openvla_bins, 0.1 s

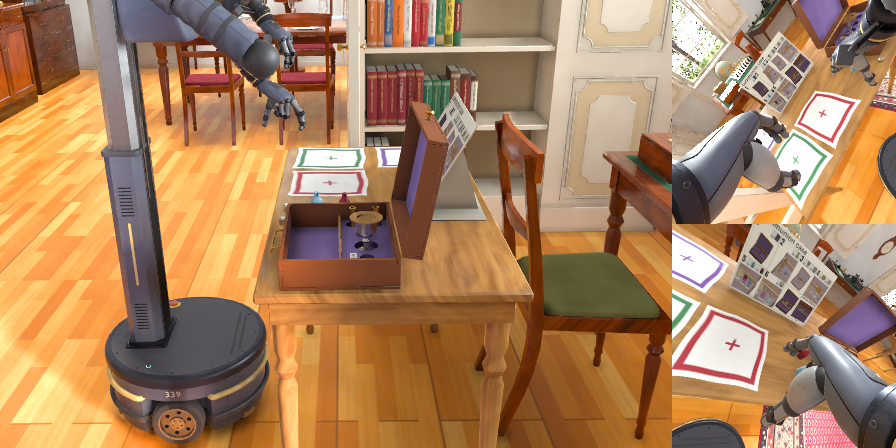R -157 -296 2080, 2 92 39, 95 10 -28, 96, tips 15 -12 123, 24 106 124, 6 106 125, -10 40 66, -22 39 60. L -187 -522 2276, 1 92 39, -87 -18 46, 52, tips 15 -13 125, 23 -81 126, 6 -80 125, -10 -40 66, -22 -39 59. Base. Camera 742, -2 -92 -39

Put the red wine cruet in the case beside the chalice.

128 128 128 128 128 128 255 128 128 128 128 128 128 128 128 128 128 128 128 128 128 128 128 134 130 128 128 128 138 128 128 128 128 128 128 128 128 128 128 128 128 128 128 128 128 128 128
